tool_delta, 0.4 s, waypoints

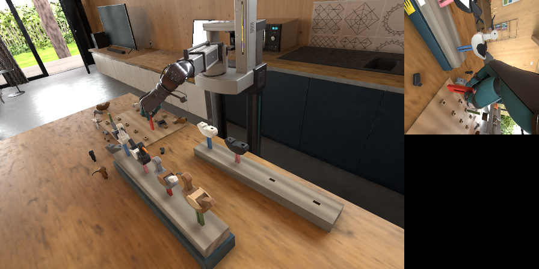R -281 434 855, -39 81 43, -74 0 -67, 5, tips 15 36 122, 23 57 122, 6 55 123, -8 29 68, -17 31 60. Base. Camera 1541, -6 54 84, 99 11 0

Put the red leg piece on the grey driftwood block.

R500499500500500500495t500507498i500498500m500495497r500500498l501500501 B481599500
